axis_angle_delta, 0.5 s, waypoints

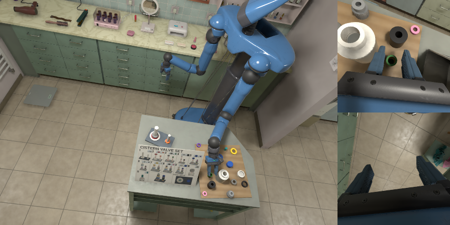R 335 -389 837, 0 0 -100, 0 100 0, 94. L 519 584 923, 26 65 -71, 93 -38 0, 38. Base. Camera 1170 714 2287, -38 -41 -83, -86 49 15

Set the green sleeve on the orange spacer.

right position: 0.0 0.0 0.0
left position: -0.1 -0.1 -3.7; rotation: 0.15 -0.65 -0.74 0.4
base: 0.0 0.0 0.0
